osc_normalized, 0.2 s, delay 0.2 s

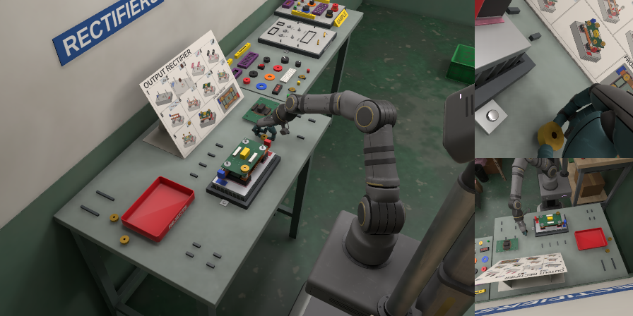R 531 -249 8, 0 -1 -100, 100 5 0, 12, tips 14 21 91, 15 55 91, 5 37 58. Base. Camera 65 777 1032, 35 -62 -71, -87 -49 0

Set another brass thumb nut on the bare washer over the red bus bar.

[0.038, 0.161, 0.255, -0.003, 0.001, 0.510, 1.00, 0.000, 0.000, 0.000, 0.000, 0.000, 0.000, 0.000, 0.000, 0.000, 0.000, 0.000, 0.000]
